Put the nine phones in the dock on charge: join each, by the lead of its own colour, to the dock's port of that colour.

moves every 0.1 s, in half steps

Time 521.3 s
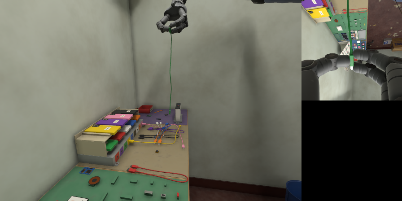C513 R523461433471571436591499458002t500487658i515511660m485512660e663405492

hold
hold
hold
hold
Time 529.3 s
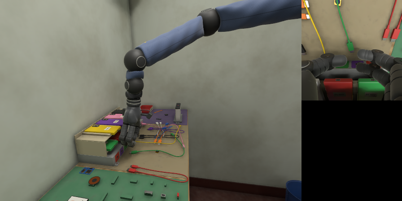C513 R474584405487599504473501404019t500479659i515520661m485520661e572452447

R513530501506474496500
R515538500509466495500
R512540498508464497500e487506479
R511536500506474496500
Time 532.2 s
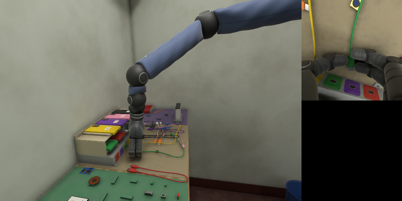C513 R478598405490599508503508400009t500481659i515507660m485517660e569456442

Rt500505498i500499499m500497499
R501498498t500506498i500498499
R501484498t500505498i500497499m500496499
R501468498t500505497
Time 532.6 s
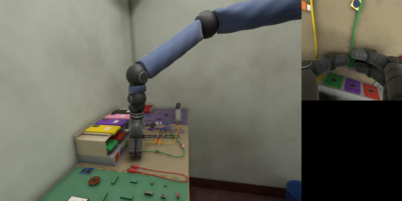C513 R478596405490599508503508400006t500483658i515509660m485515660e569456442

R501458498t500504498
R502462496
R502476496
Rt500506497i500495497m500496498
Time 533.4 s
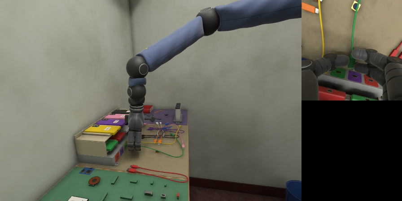C513 R478590406489599505498505400006t500484659i515509661m485515660e571452445

R504500521485524505500t500508496i500492496m500493497
R502504522483526504500e534526538
R494508519485522505500t500509495i500491495m500492496e522524526
R490512513491514505500e510524513
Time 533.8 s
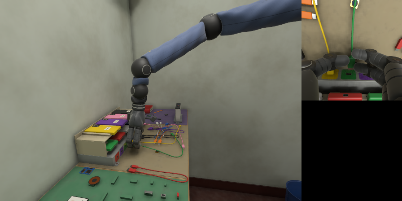C513 R477592411486599496481493402006t500484659i515509661m485515660e577456453

Re504524506
R498500499
R500496500500500500500
hold
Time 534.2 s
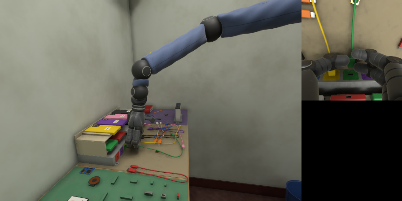C513 R476593412485599495479493402006t500484659i515509661m485515660e579458454

R502498496
hold
hold
hold
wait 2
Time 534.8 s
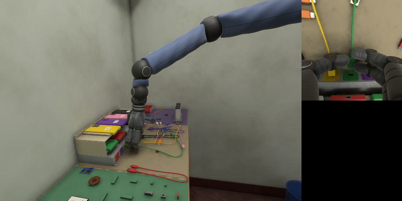C513 R476593412486599495479493402006t500484659i515509661m485515660e579458454

R491496501505500498500
R480496502509500495500
R478496500507500494500
R485496500
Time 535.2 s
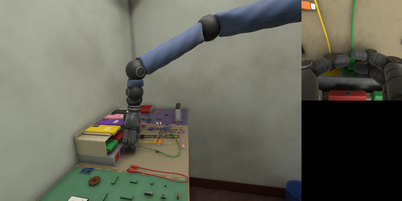C513 R473593412489599499479497402006t500484659i515509661m485515660e574458449

R491496501
R495496502
R498498499
hold
hold
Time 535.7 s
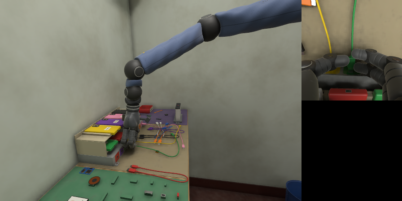C513 R472593413489599499479497402006t500484659i515509661m485515660e573458447

hold
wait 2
R503496497
R506496496499500502500
R506498496492500503500e510504513
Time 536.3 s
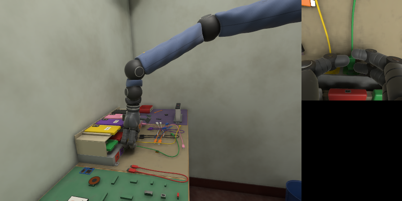C513 R472592413488599499479497402006t500484659i515509661m485515661e574458448

R505498498486500503500
R501498498488500502500
R497500497
R493496497
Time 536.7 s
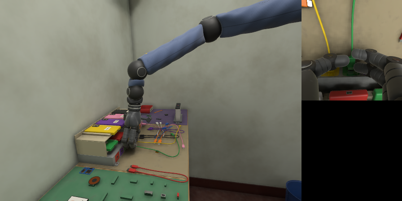C513 R472593412487599492479490403006t500484659i515509661m485515661e576459451

R494498498
hold
hold
R498498499497500501500t500512494i500489494m500491495
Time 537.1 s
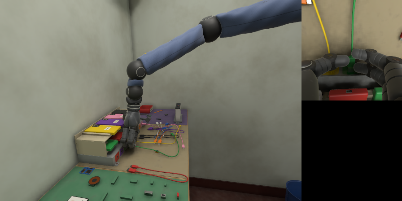C513 R471593413487599492479490403005t500484659i515509661m485515661e576459451

R496496498t500517489i500485490m500486492
R496496500496500500500t500520487i500482488m500484490
R494498500m500483490
R494498498509500499500
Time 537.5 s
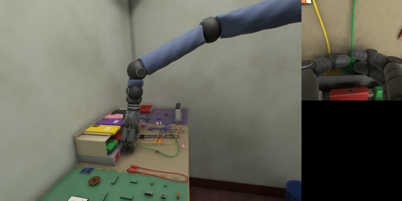C513 R471593413487599490479487403005t500484659i515509662m485515661e576460451

R493498497518500499500t500520487
R493498497509500499500
R494498500497500501500
R493498501494500504500
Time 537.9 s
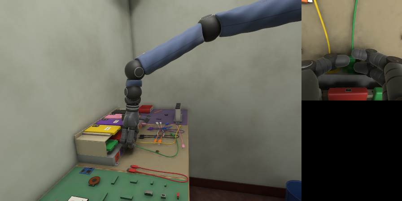C513 R470593413488599495479493402005t500484659i515509662m485515661e574459448

R490498502495500507500
R489498500499500508500
R487498499501500509500
hold
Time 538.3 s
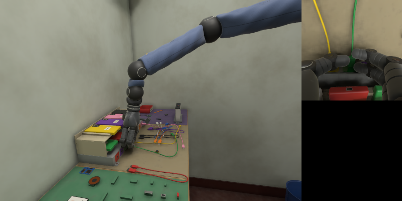C513 R469593413483598494480490403005t500485659i515509662m485515661e576460451

R490496498501500503500
hold
hold
R496496498
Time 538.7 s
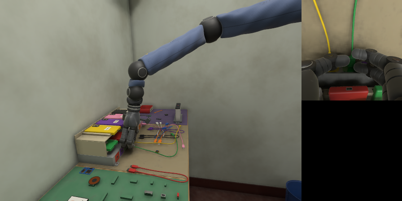C513 R469593413482598495480491403005t500485659i515509662m485515661e576460451

R499496497
Rt500514490i500488491m500487492
R500496496t500503497i500501496m500497497
Rt500495500i500510498m500504499
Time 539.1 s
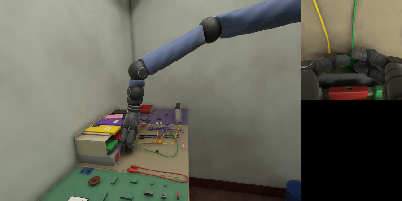C513 R469593413482598495480491403005t500484659i515509661m485515661e577460452

Rt500494500i500511499m500505499
Rt500494501m500506500
R501498498t500497500
Ri500501500m500503500
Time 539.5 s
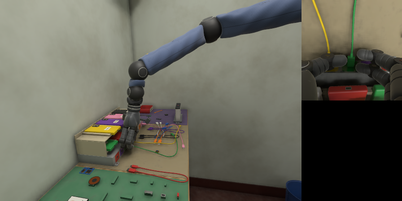C513 R469593413482598494480491403019t500479658i515520660m485520660e577460452

hold
hold
Rt500500501m500501501
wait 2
R515484495
R530466495
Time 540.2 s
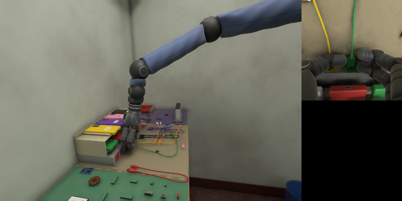C513 R471591413482598494480491403019t500479659i515520660m485521660e578459453

R549456507500502500500m500499500
R559456525e539466547
R550466557503502499500
R534480590504504495500m500499500
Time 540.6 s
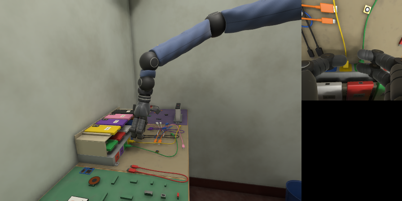C513 R482583422481598496478492403019t500479659i515520660m485520660e587452463

R522490604504506495500
R517492605504506495500e528492527
R517490605506504496500e522486520
R517488605506504496500
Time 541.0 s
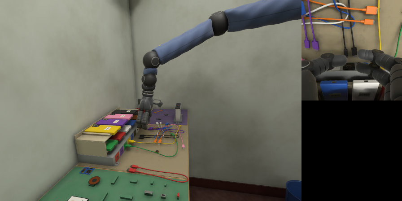C513 R486582446484599500474496404019t500479659i515520660m485520660e594449470

R518490603506506496500
R519496601506506496500
R514504577505504498500
R510512554
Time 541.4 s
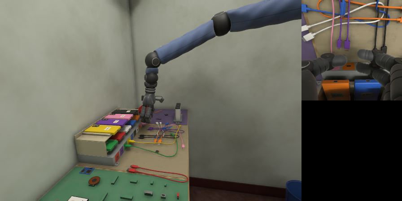C513 R490582466487599503471499404019t500479659i515520660m485520660e599449474

R505508526
Re493500495
hold
hold
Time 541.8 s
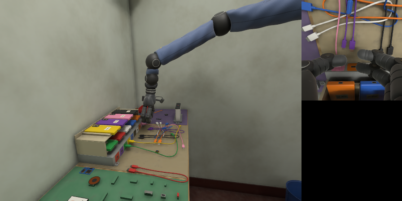C513 R491583468487599504471500404019t500479659i515520660m485520660e600448474

hold
hold
R511522494509504495500
R517546490515506491500
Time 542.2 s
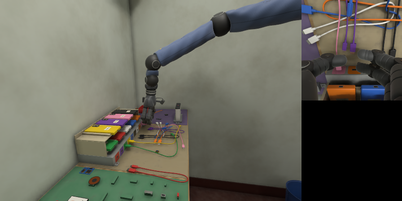C513 R492587468489599508469504405019t500479659i515520660m485520660e598449473

R516552487515504491500
R515546491514504493500
R510536496509502495500
R506526496
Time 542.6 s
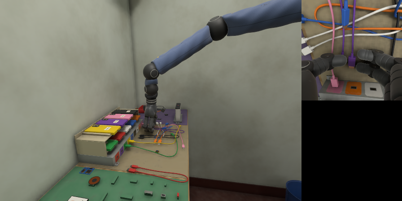C513 R495597467495599515467513406018t500479659i515520660m485520660e592455468

R503510499
R502504496
hold
hold
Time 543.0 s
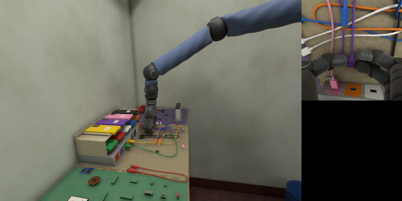C513 R495597467495599516467513406017t500480658i515519659m485520660e592456467

hold
Rt500499502
Ri500501501
Rt500498502
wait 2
R501500498i500501502
Rt500502502i500497501m500496500
Rt500504501i500496501m500495500
Ri500495500m500495500
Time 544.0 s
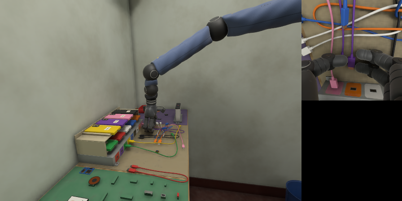C513 R494597467495599516467513406013t500481658i515517660m485517660e592456467

Rt500503501i500495500m500495500
Rt500503501i500495500m500495500
Rt500498501i500495500m500500499
Ri500495500m500500499
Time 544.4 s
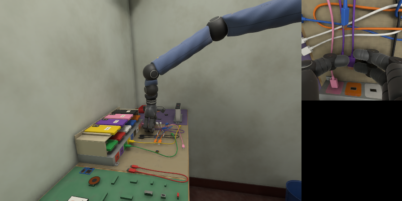C513 R494597467495599516467513406007t500483659i515511660m485515661e592456467

Rt500501499i500499499m500497498
Rt500505498i500498498m500494498
Rt500508497i500496497m500492497
R503498497i500495497
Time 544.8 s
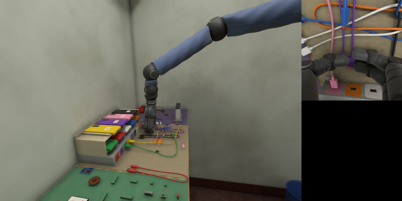C513 R494597467495599516467513406007t500483658i515510660m485515660e592456467

R503484497t500508496m500491496
R501468498t500509496
R501458498i500494497m500490496
R502460496e498478499
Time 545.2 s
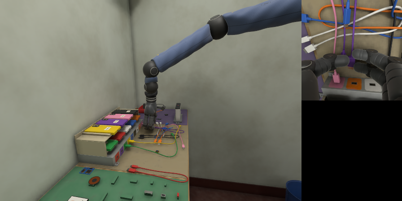C513 R495592467495599515467513406006t500484658i515510660m485515661e593453469

R502476496
hold
R501498498
hold
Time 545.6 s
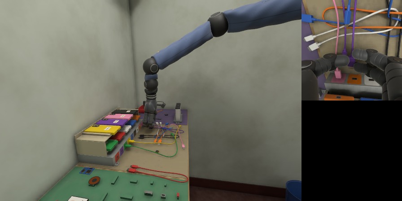C513 R495589467495599515467513406006t500484659i515510660m485515661e593450468

hold
R503482497501498503500
R504466500501496507500
R506448500501492513500
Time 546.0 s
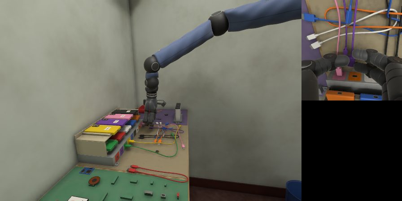C513 R495586467492598516468512406006t500484659i515510660m485515661e596448471

R508436501499490517500
R507418503498488521500e570456546
R508402501498486525500
R508384501497482529500
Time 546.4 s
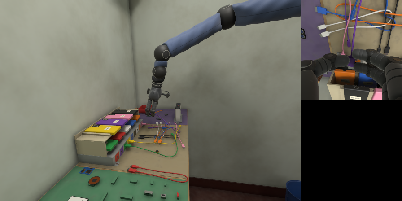C513 R496569468475596514476508403006t500484659i515510660m485515661e612438481

R510370502497478529500e610454554
R510364502495476528500e610456548
R504362500496476526500e605464539
R503366497495474524500e595472531
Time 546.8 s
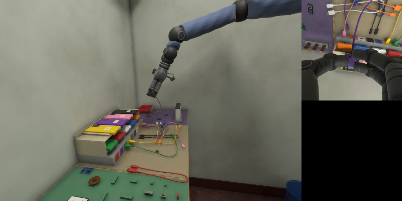C513 R497540469453588506492503400006t500484659i515510661m485515661e636427491

R502362496495470522500e585476524
R502362496495468517500e575474518
R502364494496468516500e563474511
R499364491496468516500e552474506
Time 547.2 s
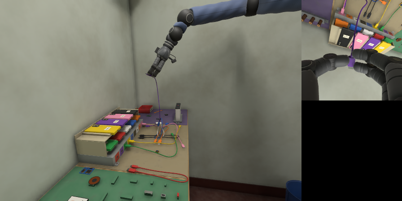C513 R497509468441580491515500401006t500484659i515510661m485515661e653420495

R499366493496468514500e538478503
R499378493495470511500e528480501
R499394493494474510500e516482498
R499414493494480508500e512486498
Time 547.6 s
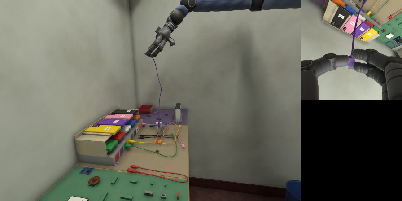C513 R497483466438574475536500407006t500484659i515509661m485515661e661414495

R498430495497484507500e505488498
R498446495498486506500
R500460496498490504500
R502480496
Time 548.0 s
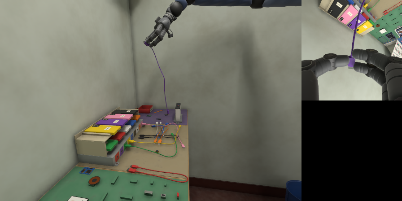C513 R497471466438571468546500411006t500484659i515509661m485515661e662411494

hold
hold
hold
hold
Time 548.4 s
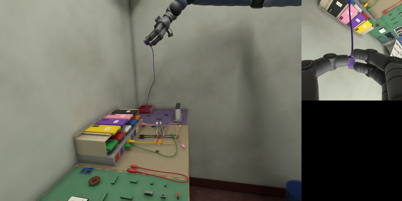C513 R497470466438571467546500411006t500484659i515509661m485515661e662411494

hold
R500498494
hold
hold
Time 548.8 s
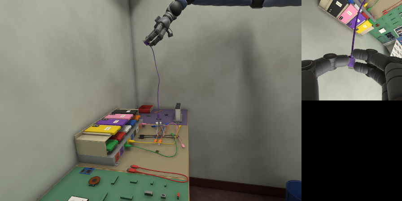C513 R496470466438571467546500411006t500484659i515509661m485515661e662411494

hold
hold
hold
hold
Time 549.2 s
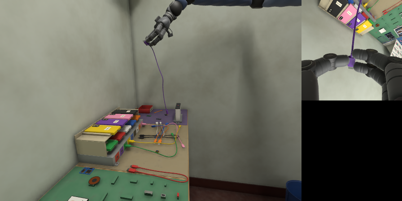C513 R496470466438571467546500411006t500484659i515509661m485515661e662411494

hold
hold
hold
hold
